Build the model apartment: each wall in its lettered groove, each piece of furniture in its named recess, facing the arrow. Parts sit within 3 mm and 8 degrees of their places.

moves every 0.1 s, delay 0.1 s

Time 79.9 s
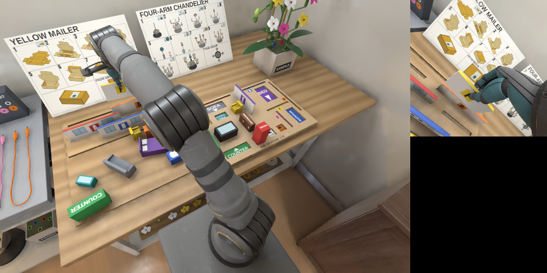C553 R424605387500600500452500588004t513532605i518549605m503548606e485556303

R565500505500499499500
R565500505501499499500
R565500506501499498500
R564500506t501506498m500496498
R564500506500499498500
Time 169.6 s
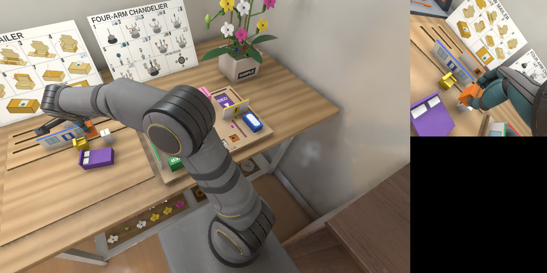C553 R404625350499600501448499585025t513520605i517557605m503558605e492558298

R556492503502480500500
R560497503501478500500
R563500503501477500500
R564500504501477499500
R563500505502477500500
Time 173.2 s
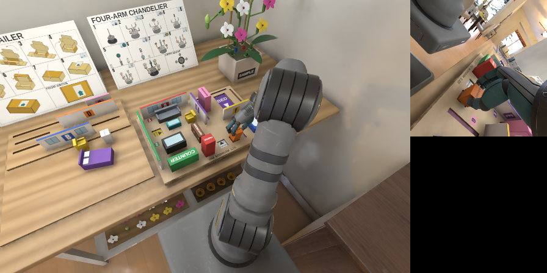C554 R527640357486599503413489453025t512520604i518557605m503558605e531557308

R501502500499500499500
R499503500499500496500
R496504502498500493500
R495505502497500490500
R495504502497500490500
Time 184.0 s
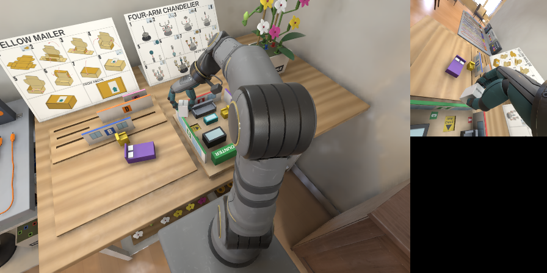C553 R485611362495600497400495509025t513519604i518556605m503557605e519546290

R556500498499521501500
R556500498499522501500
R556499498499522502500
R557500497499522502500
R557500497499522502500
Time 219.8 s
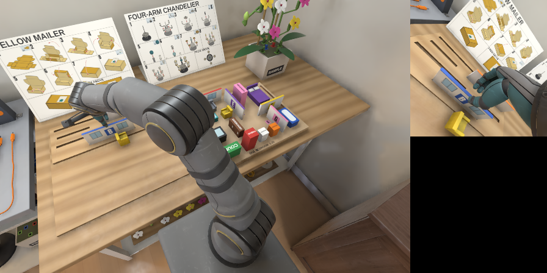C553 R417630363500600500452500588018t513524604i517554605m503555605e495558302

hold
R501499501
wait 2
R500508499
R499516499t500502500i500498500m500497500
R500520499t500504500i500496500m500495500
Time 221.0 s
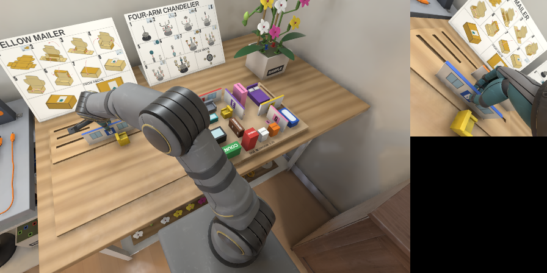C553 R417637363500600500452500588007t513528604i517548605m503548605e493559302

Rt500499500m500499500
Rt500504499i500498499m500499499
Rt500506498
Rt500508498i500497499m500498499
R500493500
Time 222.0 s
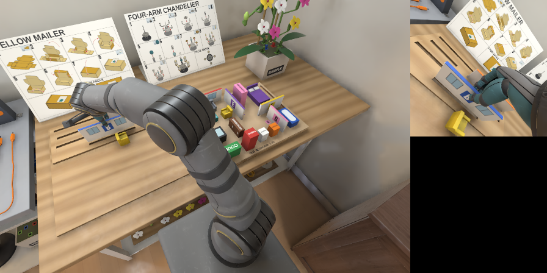C553 R418628363500600500452500588004t513529605i518546606m503546606e496557301

R525454513
R532460516
R541468521500500499500
R547476523
R553485526
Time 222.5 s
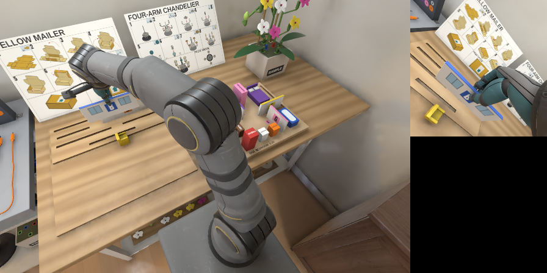C553 R429608369500600500452500588004t513529605i518546606m503546606e505552299

R556491527
R558495529501500499500
R558498529
R559499529
R559500529500500499500
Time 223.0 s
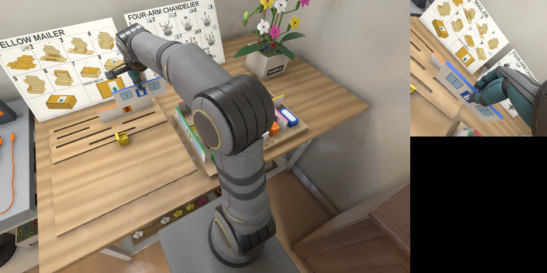C553 R449603380501600501453499588004t513529605i518546606m503546606e509548295

R559499529
R558500529
R558500529500500499500
R558500529
R558500528
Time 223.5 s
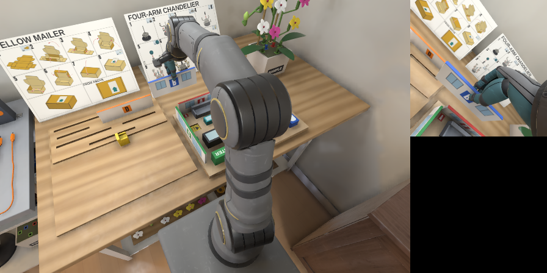C553 R475603393502600502453500588004t513529605i518546606m503546606e514548297

R558500528501500499500
R559500528
R559500529
R558500529
R558500529501499499500
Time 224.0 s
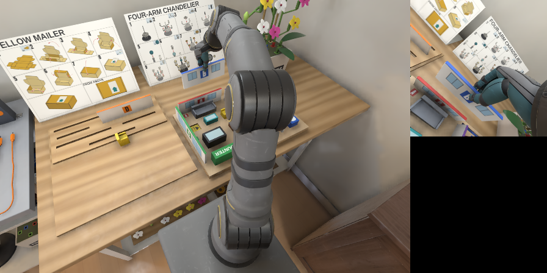C553 R501603405503600502453499588004t513529605i518546606m503546606e520551304

R558500529
R558500528
R555500527
R550501525
R541507520
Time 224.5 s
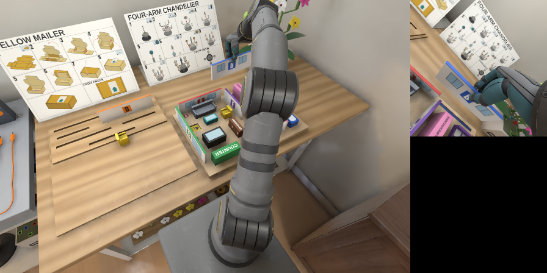C553 R528604419504600503451499587004t513529605i518546606m503546606e533561320

R531516515
R520533510
R512548507
R506554503t499505498i499495498
R502551501
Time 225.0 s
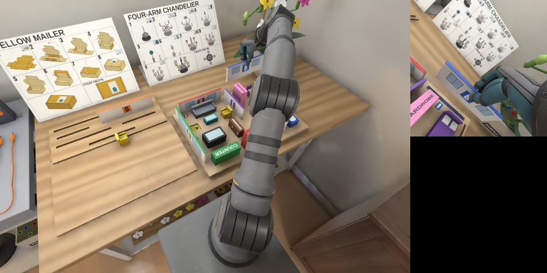C553 R540614424504600503452499588004t513529605i518546606m503546606e534570325

R500538500
R500526500
R500513500
hold
hold
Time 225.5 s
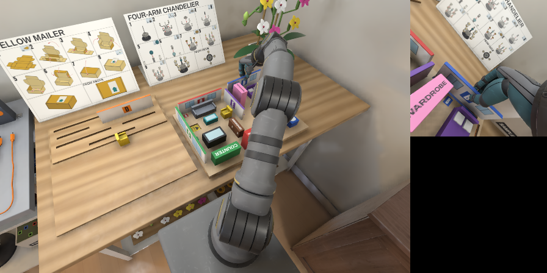C553 R545631427504600503451499587004t512528604i517545605m503546606e541572329

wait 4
R499499500
hold
hold
R499501500500501500500
R498502500500502500500
R498503500500502499500t501506499i500497499m500498500
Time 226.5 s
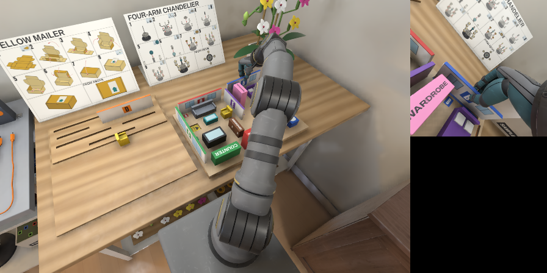C553 R544631427504600503452499587004t512528604i517545605m503546606e541572329

R499503500500502499500
R500503500
R500504500
R499504500
R498504499
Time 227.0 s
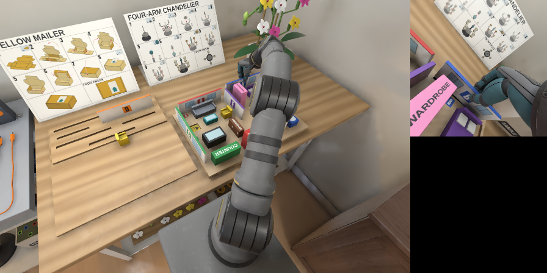C553 R544633427505600503453500588005t513529605i517546606m503546606e540572328

R498503499500500501500
R500503500499500503500
R501505501
R502506501498500503500
R502505501
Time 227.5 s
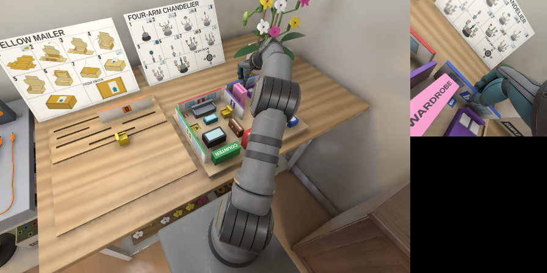C553 R540634424502600502455499589004t512529605i517545606m503546606e536572327

R502503501499500502500
R501503501
R499500500500500500500
hold
R499499500
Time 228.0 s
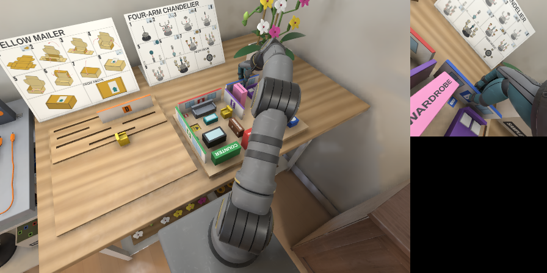C553 R540634424500600501455499589005t513529605i517545606m503546606e536573327

hold
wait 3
R502499501501500499500
R504498502501500500500i500497499m501497498
R505498502502500500500
R502501501502500499500
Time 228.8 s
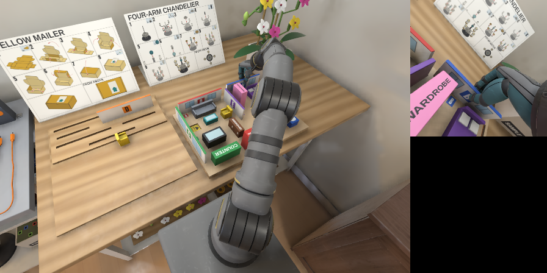C553 R545635427501600502453499588005t513529605i517545606m503546606e541573329

R499503499502500497500
R497504498502500496500
R497503499
hold
R499501500
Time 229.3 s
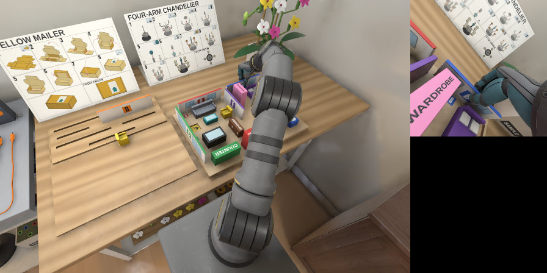C553 R545636427505600505453498588004t513529605i518545606m504546606e541572328

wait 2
Rt500504499i500498499m500499499
Rt500501500i500499500m500499500
Rt500499500i500501500m500501500
Rt500498500i500502500m500502500
Rt500498500i500503500m500503500
R500499500t500497500i500503500m500503500
Rt500496500i500507500m500507500
Rt500498500
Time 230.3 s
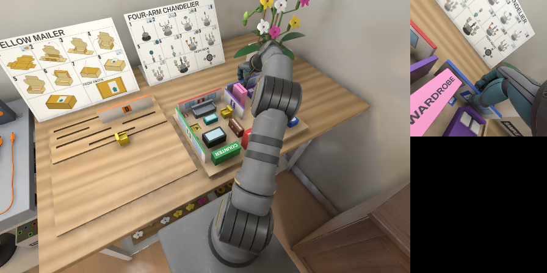C553 R544636427505600505453498588010t512526605i518548606m504549606e541572328

Ri500504500m500504500
Rt500501500
R499496500
R499488499
R495478497
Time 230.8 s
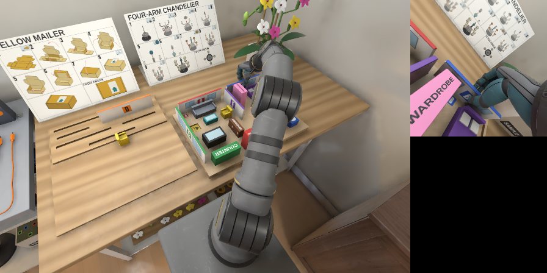C553 R544635427504600505453498588017t512524605i518554606m504554606e541572328

R487470492
R476468486t500497500i500503500m500503500
R464472479t500492500i500509500m500508500
R454479474t500488500i500513500m500512500
R448486470499500500500t500490499m500510499
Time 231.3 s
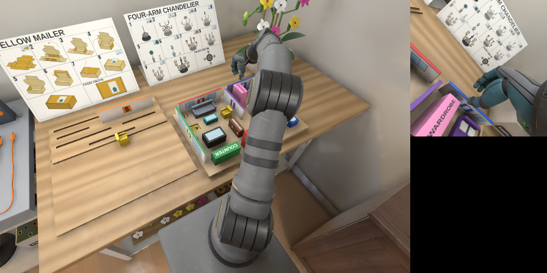C553 R532623419505600505455497589026t512520605i518559606m504559606e531563320

R445492468
R445496467498499501500
R445498468
R445499468
R444500468499499501500
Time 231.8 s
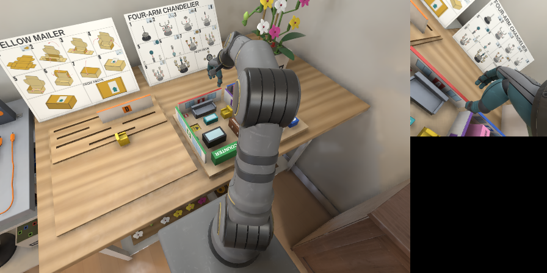C553 R507620405504600504454498589042t512512604i518567606m504567605e522553307

R444500468
R445500468
R445499468499500501500
R445500468
R445500468498499501500
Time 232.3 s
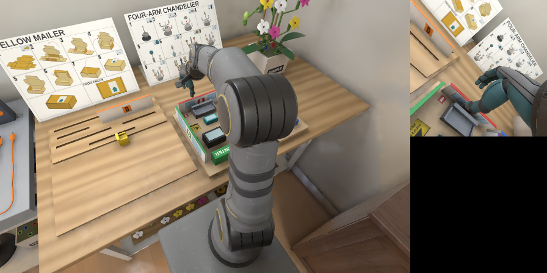C553 R482620390503600503454498589042t512512604i518567606m504567605e516548296

R445500468
R445499468499499501500
R445500468499500501500
R444500468
R445502468499500501500
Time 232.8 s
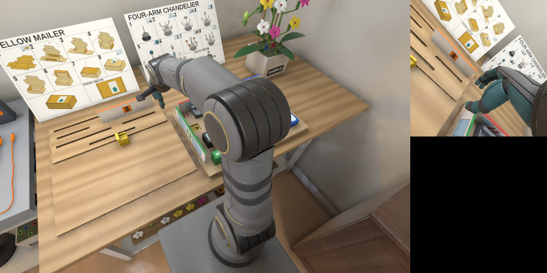C553 R457620376502600502453499588042t512512604i518567606m504567605e512547291

R445504468499499501500
R446508469
R448514471499500502500
R454521474
R465529479
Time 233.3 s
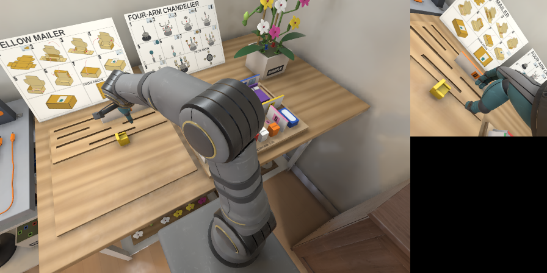C553 R433623362501600500452500588042t512512604i518567606m504567605e505549292

R475531486
R487529492
R494521497
R499511499
hold
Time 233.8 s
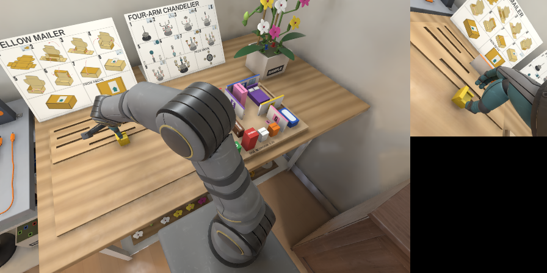C553 R429636358500600500451500587042t512512604i518567606m504567605e502553297

R501500501
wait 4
R501500501
hold
hold
R501506500500499500500
R500512499
R500519499
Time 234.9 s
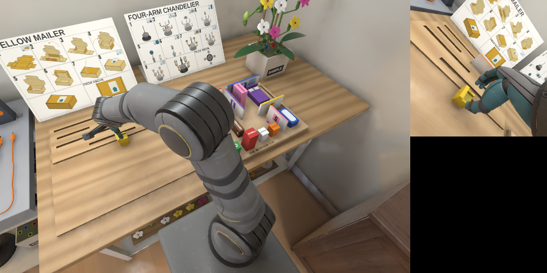C553 R424636357500600500452500588042t512512604i518567606m504567605e496552295

R500520500t500503500i500497499m500498500
R501518501t500506500i500495499m500495500
R501513501i500495500
R500507500i500496500m500496500
Rt500504500i500496500m500496500
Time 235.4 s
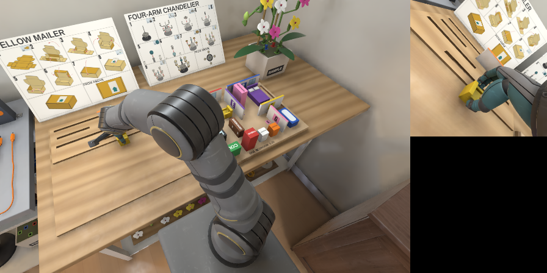C553 R429644358500600500450500587036t512515604i518564605m504564605e498555298

Ri500496500m500496500
Rt500498500i500501500m500498500
Rt501504500i500498500
R501498501t501510498i500495499
R501490501t501514497i500492498m500497499
R502477501
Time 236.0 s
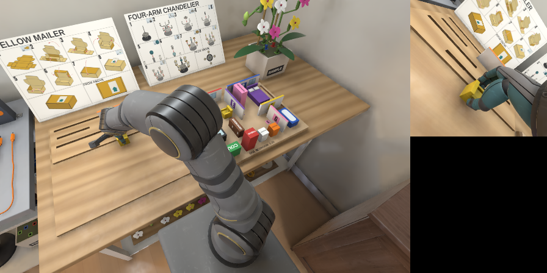C553 R424644357500600500451500587029t513519604i518560605m504561605e492554296

R506461502499500500500t501513497i500491498m500494498
R511450503498500500500
R519447505498500501500
R526451506497500501500m500495499
R535459509497501501500
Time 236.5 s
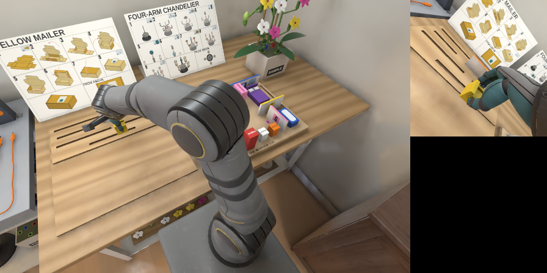C553 R433627359499600499450501587028t513519604i518560605m504560605e506551295

R543467511497501500500
R551476512497500500500
R556483514497500501500
R561490515496500501500
R563495516496500501500
